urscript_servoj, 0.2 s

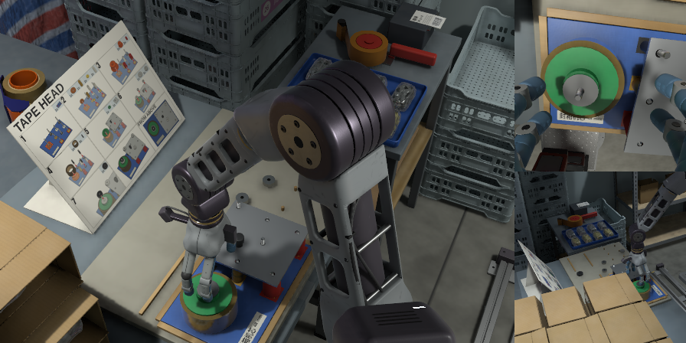R joints 20 11 134 0 35 62, 655 -126 140, 1 0 -100, 14 -99 0, 99, tips 19 -57 147, 18 58 147, -18 58 147, -18 -58 147. Torso joints 334. Base. Camera 232 489 1169, 32 -61 -72, -89 -46 0
servoj([0.3490, 0.1865, 2.3337, 0.0041, 0.6134, 1.0777])
rq_move(54)
set_thumb([0.019, -0.057, 0.147])
set_index([0.018, 0.058, 0.147])
set_middle([-0.018, 0.058, 0.147])
set_ring([-0.018, -0.058, 0.147])
set_torso([0.334])
set_base([0.000, 0.000, 0.0000])

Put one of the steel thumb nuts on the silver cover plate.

servoj([0.4047, 0.2032, 2.2820, 0.0063, 0.6492, 0.8633])
rq_move(83)
set_thumb([0.019, -0.052, 0.147])
set_index([0.018, 0.047, 0.147])
set_middle([-0.018, 0.047, 0.147])
set_ring([-0.018, -0.046, 0.147])
set_base([0.000, 0.000, 0.0002])
